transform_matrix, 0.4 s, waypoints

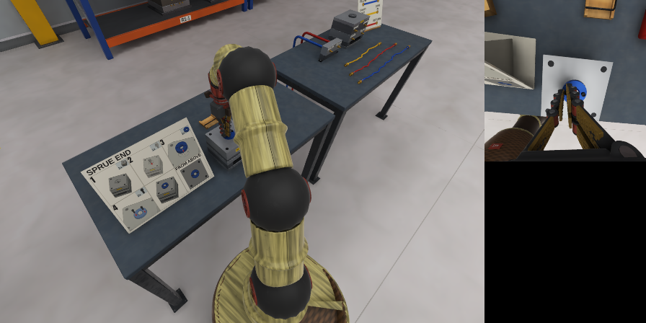R 579 -379 167, 1 -1 -100, 4 -100 1, 4. Camera 27 130 909, 41 -46 -79, -75 -66 0
matrix: 0.999 0.037 0.006 0.579 0.037 -0.999 -0.008 -0.379 0.006 0.008 -1.000 0.167; gripper: 0.004

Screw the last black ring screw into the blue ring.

matrix: 0.999 0.040 0.007 0.579 0.040 -0.999 -0.007 -0.379 0.007 0.007 -1.000 0.167; gripper: 0.014
